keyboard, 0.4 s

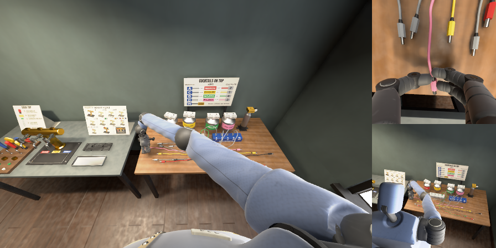R -338 938 637, 0 100 0, 1 0 -100, 2, tips 0 -15 158, 15 4 160, -15 16 160. Base. Camera 971, 0 70 72, 100 0 0

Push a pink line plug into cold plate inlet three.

> d11 r43 w10 i6 q5 l2 x2
